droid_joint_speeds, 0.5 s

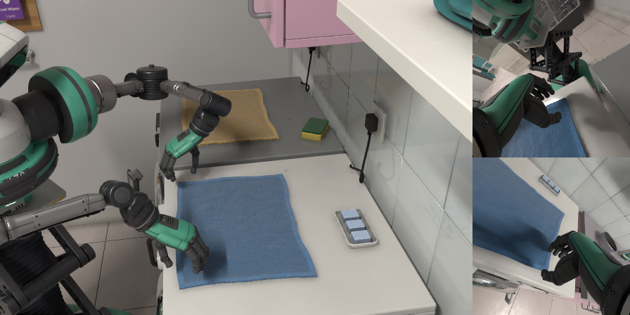R joints 104 16 -95 89 -110 56 -140, 546 110 55, 1 -1 -100, 76 65 0, 42, tips 15 18 124, 21 75 125, 4 75 125, -12 76 122, -27 78 109. L joints -20 77 35 115 118 -109 -103, 301 366 54, 0 0 -100, 63 77 0, 42, tips 15 -18 124, 21 -75 125, 4 -76 125, -12 -76 122, -27 -78 109. Torso joints 197. Camera 1142 -403 786, -55 65 -53, 78 62 -5

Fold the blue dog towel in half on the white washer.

[-0.03, 0.00, -0.01, -0.03, 0.02, -0.05, -0.09, 0.55, 0.000, 0.000, 0.000, 0.000, 0.000, 0.000, 0.000, 0.000, 0.000, 0.000, 0.000, 0.000, 0.000, 0.000, 0.000, 0.00, 0.08, -0.09, -0.01, -0.01, 0.01, -0.17, 0.55, 0.000, 0.000, 0.000, 0.000, 0.000, 0.000, 0.000, 0.000, 0.000, 0.000, 0.000, 0.000, 0.000, 0.000, 0.000, 0.000]
